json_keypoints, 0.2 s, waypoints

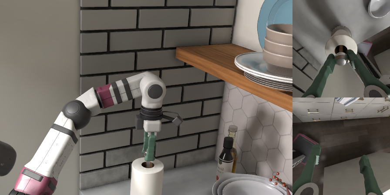R 289 -291 248, 44 -3 -90, 34 -92 19, 100. L 312 503 279, 0 0 -100, 46 -89 0, 30. Camera 591 -571 863, -25 91 -34, 96 29 6
{"right": {"points": [237.2, -287.5, 355.8, 269.1, -235.4, 236.4, 309.7, -345.9, 259.2]}, "left": {"points": [311.6, 502.8, 399.5, 323.1, 480.7, 279.5, 300.0, 525.1, 279.5]}}

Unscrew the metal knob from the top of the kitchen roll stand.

{"right": {"points": [238.3, -286.4, 355.8, 270.1, -234.3, 236.3, 310.8, -344.9, 259.2]}, "left": {"points": [312.8, 503.9, 398.6, 332.7, 498.8, 278.6, 292.8, 508.9, 278.6]}}
